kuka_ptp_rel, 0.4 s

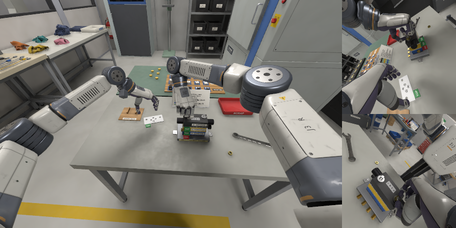R joints 97 8 -106 52 124 -115 -149, 559 -92 123, 0 1 -100, -97 -24 0, 5, tips 18 33 106, 18 61 108, 7 45 64, -10 42 57, -22 42 52. L joints 74 33 -65 80 91 -70 -30, 621 95 111, 0 0 -100, -33 94 0, 70, tips 15 -4 125, 21 -90 126, 4 -90 125, -12 -90 122, -27 -91 109. Torso joints 555. Base. Head -2 43. Camera 132 -3 532, 73 -3 -68, -4 -100 0

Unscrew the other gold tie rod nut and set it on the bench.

R: PTP_REL {A1 -0.85, A2 3.03, A3 1.78, A4 0.35, A5 5.01, A6 3.92, A7 13.44}
R: GRIP(15.0)
R: SET_thumb({thumb_x 0.0, thumb_y -6.1, thumb_z 0.3})
R: SET_index({index_x -1.1, index_y 7.8, index_z 0.0})
R: SET_middle({middle_x 0.0, middle_y -0.6, middle_z 6.5})
R: SET_ring({ring_x 0.1, ring_y -1.7, ring_z 3.0})
R: SET_little({little_x -0.1, little_y -1.0, little_z 3.7})
L: PTP_REL {A1 -0.03, A2 0.09, A3 -0.01, A4 0.26, A5 -0.08, A6 0.05, A7 0.16}
